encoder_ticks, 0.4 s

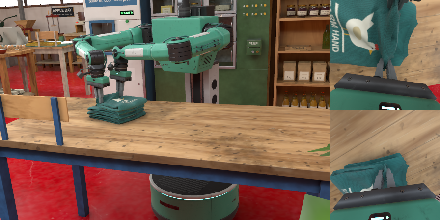R joints 86 30 -91 91 -94 91 62, 619 -134 99, -3 -6 -100, -1 -100 6, 10. L joints 87 2 -94 99 80 -83 96, 475 -135 98, 11 -6 -99, -2 -100 6, 10. Torso joints 594. Base. Camera 1763 1130 532, -76 -58 -29, -59 80 -5
3026,2394,1014,3088,979,3082,2750,10,3042,2076,975,3172,2958,1100,3144,10,594,0,0,2048

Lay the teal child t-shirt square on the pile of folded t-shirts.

3055,2355,983,3071,964,3148,2775,6,3020,2123,1004,3215,2932,1161,3149,5,594,0,0,2048
